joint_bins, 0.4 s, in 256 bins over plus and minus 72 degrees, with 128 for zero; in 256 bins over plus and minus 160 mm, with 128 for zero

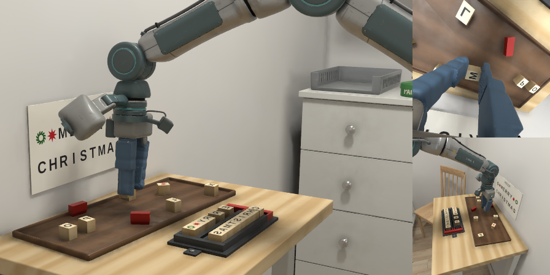R joints -12 52 66 7 61 3, 710 168 56, -1 10 -99, -10 99 10, 24. Torso joints 120. Camera 57 1133 394, 44 -88 -20, -89 -45 1

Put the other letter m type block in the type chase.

130 110 161 125 118 73 43 128
